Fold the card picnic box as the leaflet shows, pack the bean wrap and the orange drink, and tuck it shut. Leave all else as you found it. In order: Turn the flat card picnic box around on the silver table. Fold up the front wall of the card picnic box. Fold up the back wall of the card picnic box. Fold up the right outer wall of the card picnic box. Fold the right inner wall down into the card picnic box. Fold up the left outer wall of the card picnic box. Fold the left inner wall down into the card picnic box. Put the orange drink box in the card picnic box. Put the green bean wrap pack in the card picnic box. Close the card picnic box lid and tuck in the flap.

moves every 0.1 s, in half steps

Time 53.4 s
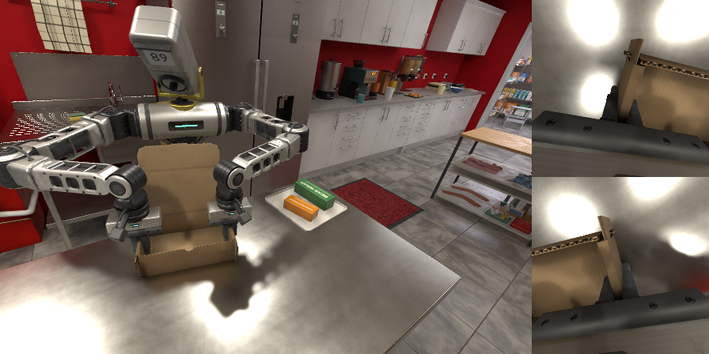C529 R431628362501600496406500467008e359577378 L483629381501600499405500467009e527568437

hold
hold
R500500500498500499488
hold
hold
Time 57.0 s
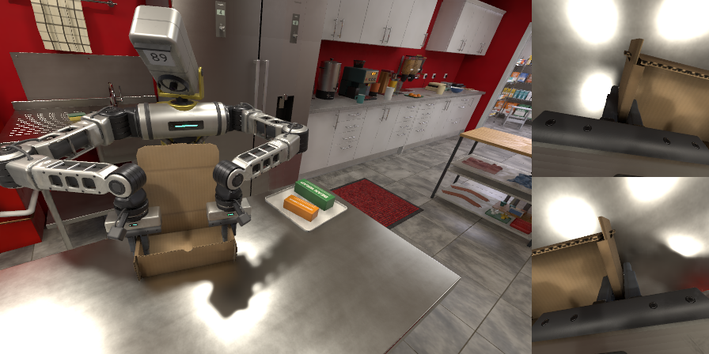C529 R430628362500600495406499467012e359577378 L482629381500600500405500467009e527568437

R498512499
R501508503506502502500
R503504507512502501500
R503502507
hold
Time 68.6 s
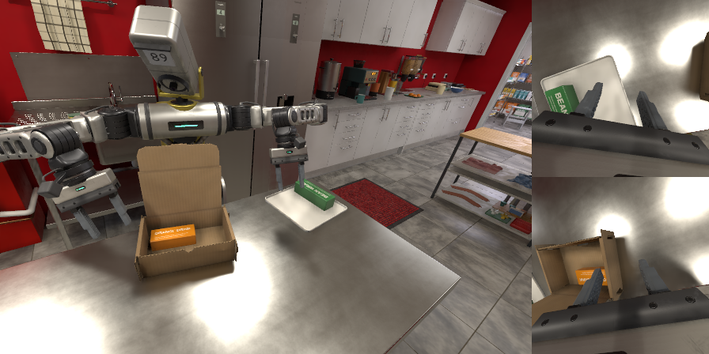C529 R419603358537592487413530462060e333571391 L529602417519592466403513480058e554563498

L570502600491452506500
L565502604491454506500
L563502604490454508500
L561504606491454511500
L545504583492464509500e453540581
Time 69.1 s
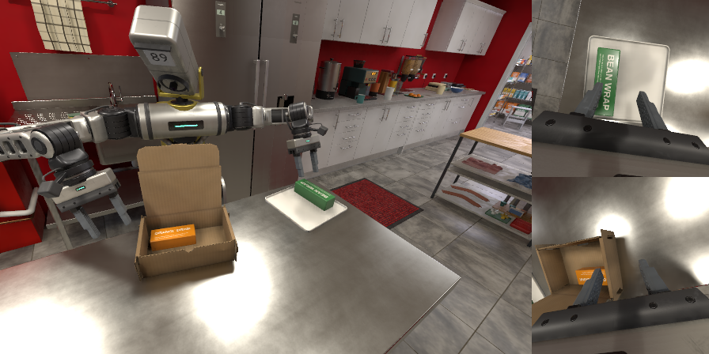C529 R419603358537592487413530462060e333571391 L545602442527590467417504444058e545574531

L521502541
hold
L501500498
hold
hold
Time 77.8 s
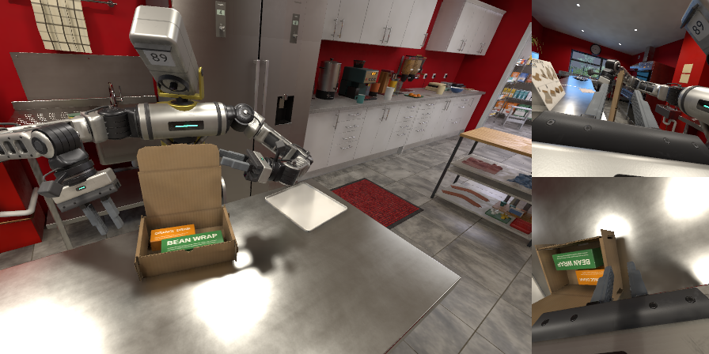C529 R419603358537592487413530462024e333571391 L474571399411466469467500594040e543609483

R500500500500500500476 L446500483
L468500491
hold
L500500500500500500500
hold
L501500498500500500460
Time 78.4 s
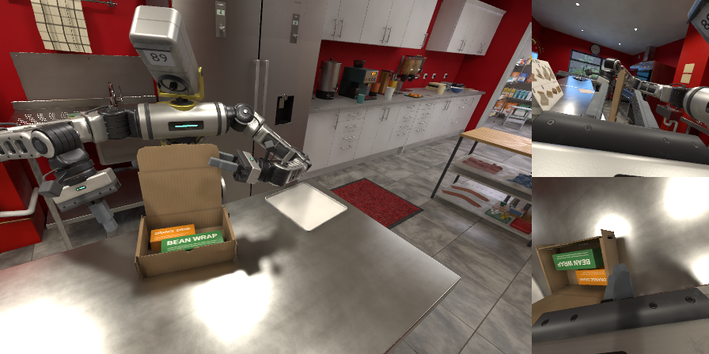C529 R419603358537592487413530462000e333571391 L466571397411466469467500594040e541611478

R499494502
R501486503
R502482504
R502482504 L501500498504500501500
R501482503 L503502488529500510500
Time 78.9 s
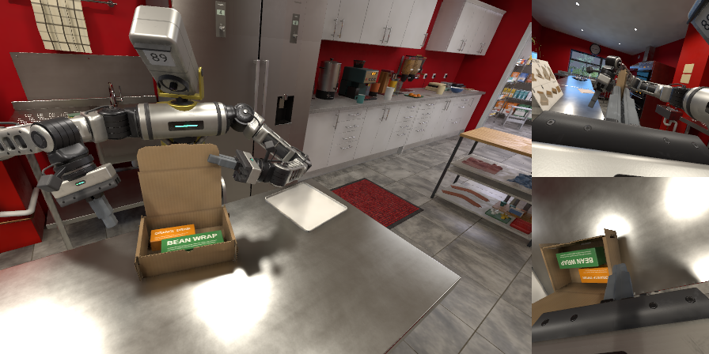C529 R419600359537592486413530462000e333570390 L466570397411466469467499595002e541611478

R501484503 L508504477554500519500
R503484502 L509506472567500523500
R503484502 L511510473571500523500
R501482503 L509512475573500525500
R501482503 L508516477574500523500
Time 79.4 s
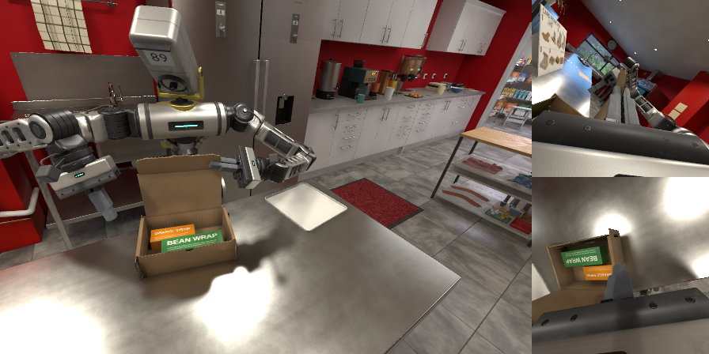C529 R419596360537592487413530462000e334569390 L468572391417470453472449581002e546603480

R502482504 L508518477574500523500
R502484504 L508520477574500523500
R501484503 L509522479574500523500
R501484503 L508524481571502523500
R501482503 L508524481571502523500
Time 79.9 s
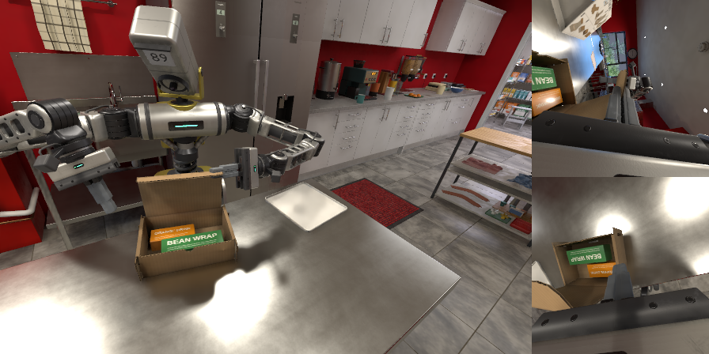C529 R420591361537592486413530462000e335567389 L471577384423490438491404526002e551587480

R502482501 L507526483572502522500e509410487
R503484502e504494498 L506526484572502522500e502406482
R502484504e505496496 L506526484571500523500e494412479
R501484503 L507528483571500523500
R502484501 L508530481571500523500
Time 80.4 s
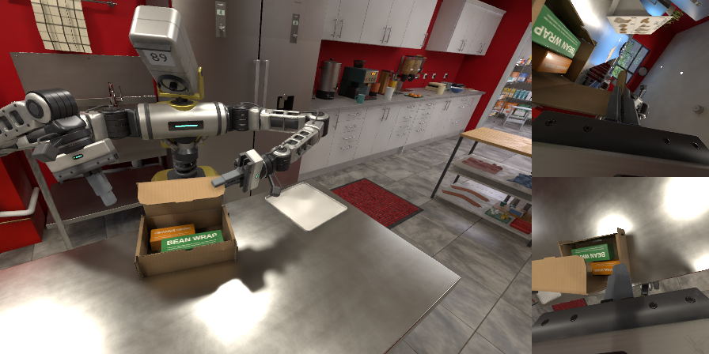C529 R420586362537592486413530462000e337566388 L472583380422513439513408464002e551565475

R502484501 L507534478573500525500
R509484504 L508536477573500525500
R539498509 L509542472571500523500
R572514515 L511550469571500523500
R590522517 L512562465571500523500
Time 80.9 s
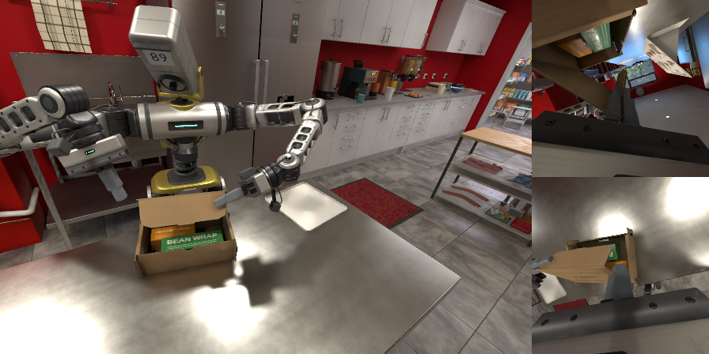C529 R426584363537592486413530462000e343565385 L474591374417529453527447420002e544553462

R593522516 L512568465567498523500
R587524515 L509556472549498516500e474530449
R577528511 L507540483529498510500
R557536502 L505532489516498506500
R535544495 L505528489508498503500
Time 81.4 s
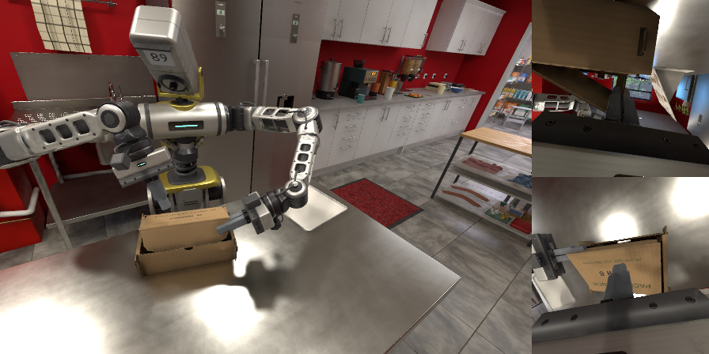C529 R449592367537592486412529462000e360565378 L477606366412534468531491405002e537559449

R517550485 L503518492
R508550484
R502534489
R501512496
hold
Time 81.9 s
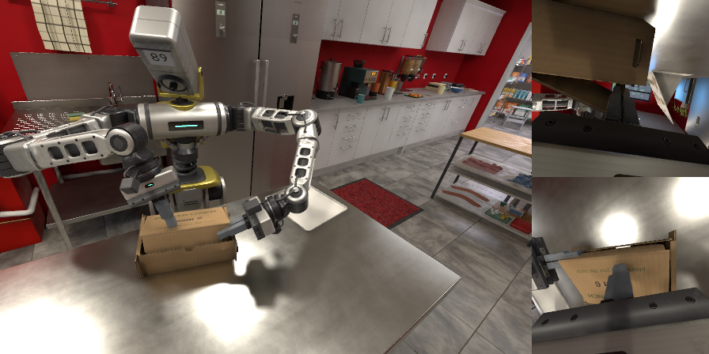C529 R452602364537592487413530462000e361570378 L477609365412535468532492405002e537560448

hold
L500500500502500501518
hold
hold
hold
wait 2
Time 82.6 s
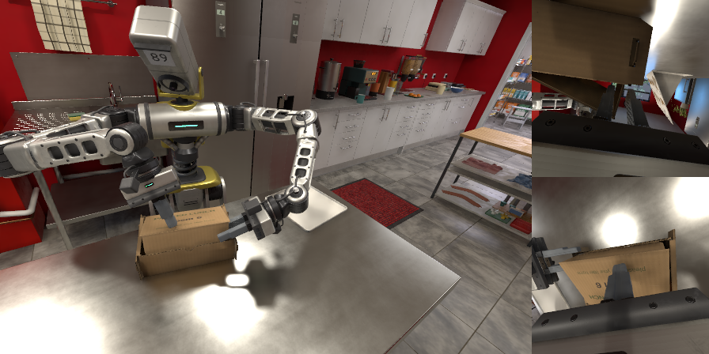C529 R452602364537592486413530462000e361570378 L477609366412534468532493405020e537560448

L516494506
L545482516
R501504498 L568470524e528496541
R502508497 L572464526
R502518494e497504501 L565458524
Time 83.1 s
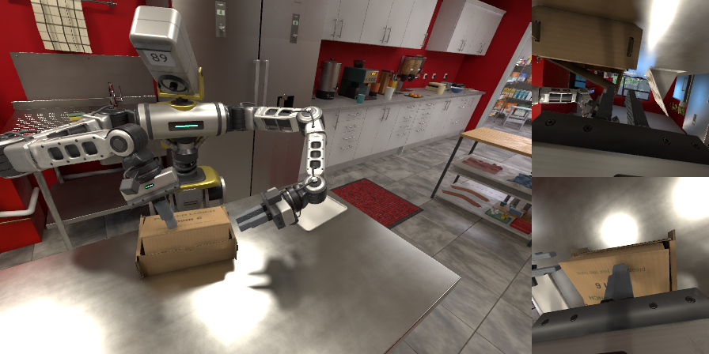C529 R452603363537592486413530462000e361570378 L491602371412534468532493406020e542559455

R504530491e497506501 L559450520
R504538491 L556444521e515486532
R503536492 L553440518e513490531
R501530496 L539452514e509492523
R499526497 L517476507
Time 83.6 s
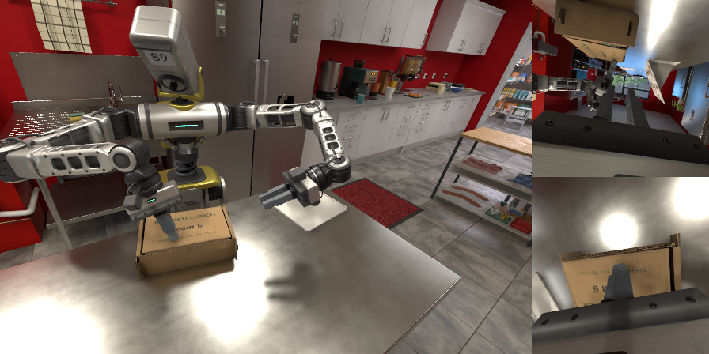C529 R452611362537592486413530461000e361573378 L504589375412534468532493406020e545555463

R499518497
hold
R499490497
R499462497
R500452500 L500500500
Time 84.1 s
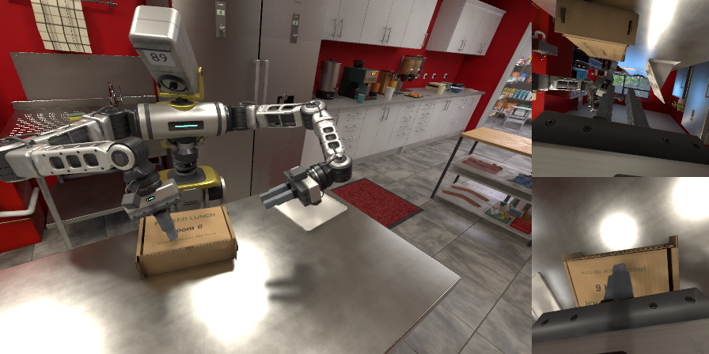C529 R452607361537592486413530462000e361572378 L504588375412534468532493405020e545555463

R501472503
R502492501
hold
hold
R451484505500500500540 L504480508500500500540
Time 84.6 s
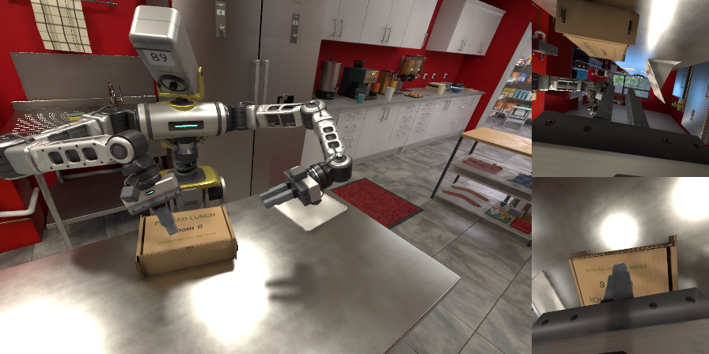C529 R452605361537592486413530462000e362571378 L504588375412534468532493405020e545555463

R401470511500500500540 L509462516
R375462510500500500540 L507452522
R377462511500500500523 L507452522
R380464511 L511454519
R387466511 L509456518
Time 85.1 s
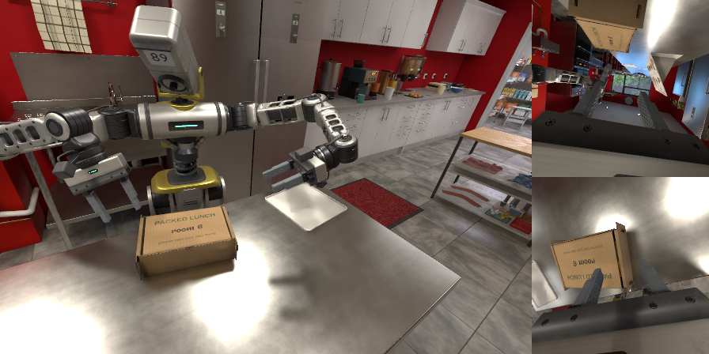C529 R420595364537592486413530462060e336569388 L506576381412534468532493406060e546551469

R427478509 L504472512
L502490504
R497500501
hold
hold
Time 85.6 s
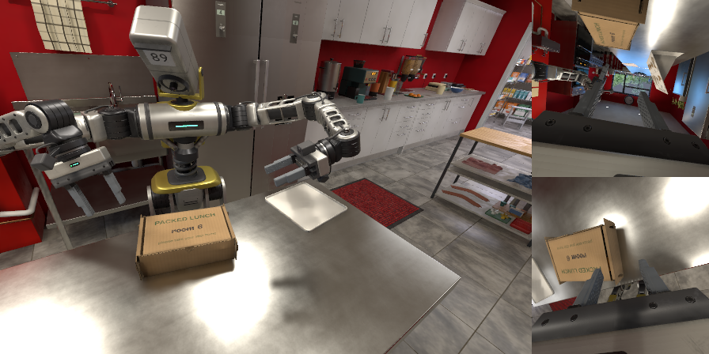C529 R414593365537592486413530462060e329569394 L507573382412534468532493405060e547549471

hold
hold
hold
hold
hold
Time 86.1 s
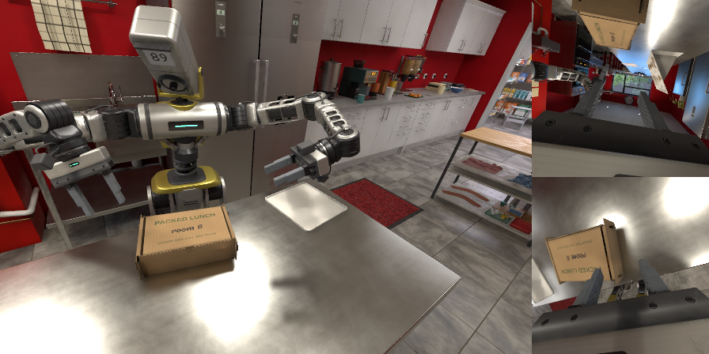C529 R414593365537592486413530462060e329569394 L507573382412534468532493405060e547549471

hold
hold
